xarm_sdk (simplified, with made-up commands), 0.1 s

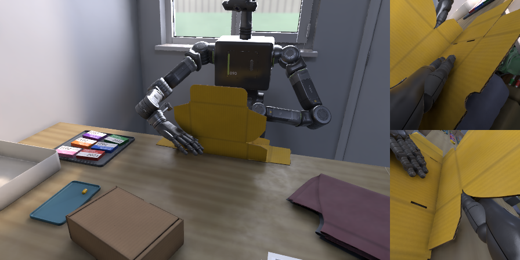R 621 -149 806, 7 21 -98, 29 93 22, 29, tips 53 104 76, 26 144 97, 5 153 102, -18 145 97, -39 121 88. L 444 7 752, 30 -18 -94, -80 49 -35, 32, tips 56 -104 74, 27 -145 95, 5 -156 98, -18 -147 95, -40 -123 85. Base. Camera 1518 174 1321, -88 -26 -40, -28 96 0
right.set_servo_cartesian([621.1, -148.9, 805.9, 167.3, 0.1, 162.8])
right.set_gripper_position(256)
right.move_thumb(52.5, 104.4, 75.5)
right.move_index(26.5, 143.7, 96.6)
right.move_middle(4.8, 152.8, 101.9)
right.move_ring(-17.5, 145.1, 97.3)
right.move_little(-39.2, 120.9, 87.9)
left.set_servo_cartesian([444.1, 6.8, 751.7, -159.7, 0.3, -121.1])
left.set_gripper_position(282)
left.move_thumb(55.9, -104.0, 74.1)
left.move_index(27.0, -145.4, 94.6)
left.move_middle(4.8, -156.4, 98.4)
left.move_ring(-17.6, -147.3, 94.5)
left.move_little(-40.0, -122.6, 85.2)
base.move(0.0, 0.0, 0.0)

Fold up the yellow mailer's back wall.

right.set_servo_cartesian([585.8, -143.8, 796.9, 162.9, -0.3, 162.8])
right.set_gripper_position(262)
right.move_thumb(57.0, 103.4, 74.0)
right.move_index(26.5, 143.8, 96.5)
right.move_middle(4.7, 153.0, 102.3)
right.move_ring(-17.4, 144.6, 97.5)
right.move_little(-39.6, 122.6, 85.2)
left.set_servo_cartesian([443.7, 8.5, 742.3, -163.0, -0.1, -120.9])
left.set_gripper_position(150)
left.move_thumb(55.8, -103.7, 73.8)
left.move_index(26.8, -140.6, 100.5)
left.move_middle(4.2, -151.8, 101.9)
left.move_ring(-17.2, -141.5, 102.2)
left.move_little(-39.8, -122.2, 85.5)
base.move(-0.1, 0.2, 0.0)
